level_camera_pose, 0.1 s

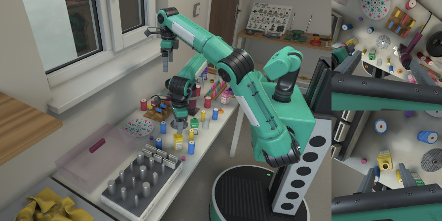R 53 661 838, -1 100 1, -22 -1 98, 53. L 11 448 1039, 0 100 0, 20 0 98, 110. Base. Camera 783, 0 56 83, 100 0 0
R513665459499600501478499598053 L503612510500600500520500598110 B500500500

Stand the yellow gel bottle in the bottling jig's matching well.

R514672459499600501477499597053
